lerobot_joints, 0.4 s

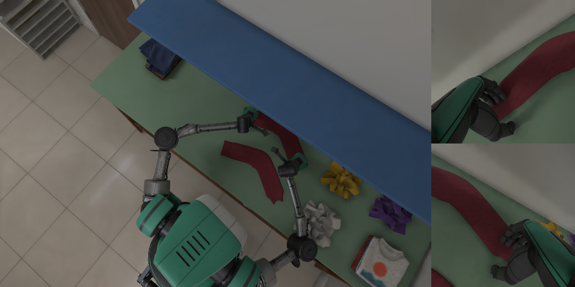R joints 96 30 -60 93 39 -97 64, 683 -123 15, 1 0 -100, 96 -29 1, 46, tips 15 16 124, 21 77 125, 4 77 125, -13 78 122, -27 80 109. L joints 128 35 -103 82 69 -68 63, 730 162 16, 0 0 -100, -98 -19 0, 46, tips 15 -16 124, 21 -77 125, 4 -78 125, -12 -78 121, -28 -79 109. Torso joints 62. Base. Camera 264 18 1219, 21 17 -96, 62 -78 0
{"right_j1.pos": 95.9, "right_j2.pos": 30.1, "right_j3.pos": -59.9, "right_j4.pos": 92.8, "right_j5.pos": 38.8, "right_j6.pos": -96.7, "right_j7.pos": 64.0, "right_grip.pos": 48, "right_thumb_x.pos": 14.8, "right_thumb_y.pos": 16.4, "right_thumb_z.pos": 124.4, "right_index_x.pos": 21.0, "right_index_y.pos": 77.2, "right_index_z.pos": 125.2, "right_middle_x.pos": 4.2, "right_middle_y.pos": 77.5, "right_middle_z.pos": 125.1, "right_ring_x.pos": -12.7, "right_ring_y.pos": 78.0, "right_ring_z.pos": 121.8, "right_little_x.pos": -27.4, "right_little_y.pos": 79.9, "right_little_z.pos": 109.3, "left_j1.pos": 127.6, "left_j2.pos": 35.5, "left_j3.pos": -102.9, "left_j4.pos": 81.8, "left_j5.pos": 69.3, "left_j6.pos": -67.6, "left_j7.pos": 62.9, "left_grip.pos": 48, "left_thumb_x.pos": 15.2, "left_thumb_y.pos": -16.4, "left_thumb_z.pos": 124.3, "left_index_x.pos": 20.7, "left_index_y.pos": -77.2, "left_index_z.pos": 125.2, "left_middle_x.pos": 3.9, "left_middle_y.pos": -77.7, "left_middle_z.pos": 125.1, "left_ring_x.pos": -12.2, "left_ring_y.pos": -78.0, "left_ring_z.pos": 121.5, "left_little_x.pos": -28.0, "left_little_y.pos": -79.3, "left_little_z.pos": 109.3, "t1.pos": 61.9, "forward.pos": 0.0, "left.pos": 0.0, "turn_left.pos": 0.0}

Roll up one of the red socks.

{"right_j1.pos": 95.7, "right_j2.pos": 30.1, "right_j3.pos": -60.0, "right_j4.pos": 92.7, "right_j5.pos": 39.0, "right_j6.pos": -96.6, "right_j7.pos": 64.0, "right_grip.pos": 37, "right_thumb_x.pos": 14.8, "right_thumb_y.pos": 21.4, "right_thumb_z.pos": 124.4, "right_index_x.pos": 21.0, "right_index_y.pos": 72.2, "right_index_z.pos": 125.2, "right_middle_x.pos": 4.2, "right_middle_y.pos": 72.5, "right_middle_z.pos": 125.0, "right_ring_x.pos": -12.7, "right_ring_y.pos": 73.0, "right_ring_z.pos": 121.8, "right_little_x.pos": -27.4, "right_little_y.pos": 75.9, "right_little_z.pos": 109.3, "left_j1.pos": 127.4, "left_j2.pos": 35.3, "left_j3.pos": -102.9, "left_j4.pos": 81.5, "left_j5.pos": 69.6, "left_j6.pos": -67.7, "left_j7.pos": 62.6, "left_grip.pos": 36, "left_thumb_x.pos": 15.2, "left_thumb_y.pos": -22.4, "left_thumb_z.pos": 124.3, "left_index_x.pos": 20.7, "left_index_y.pos": -72.1, "left_index_z.pos": 125.2, "left_middle_x.pos": 3.9, "left_middle_y.pos": -72.6, "left_middle_z.pos": 125.0, "left_ring_x.pos": -12.2, "left_ring_y.pos": -73.0, "left_ring_z.pos": 121.5, "left_little_x.pos": -27.0, "left_little_y.pos": -74.3, "left_little_z.pos": 109.3, "t1.pos": 61.1, "forward.pos": 0.0, "left.pos": -0.1, "turn_left.pos": 0.0}
